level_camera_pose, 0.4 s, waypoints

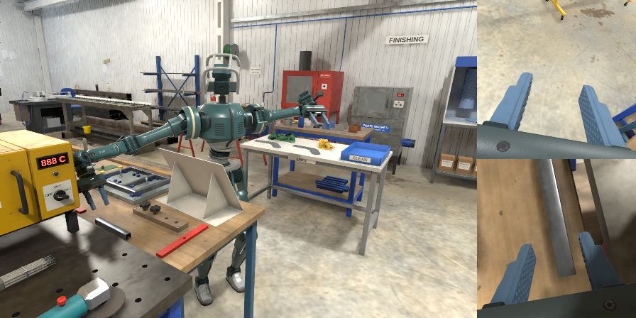R -558 522 1086, 44 84 -31, -57 0 -82, 46. L 406 223 1385, 25 53 -81, -95 -2 -30, 49. Base. Camera 619, 1 28 96, 100 -2 0
R361631522544584469443500418046 L601556596525553419405498470049 B500500500

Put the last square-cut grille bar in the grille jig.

R374641513
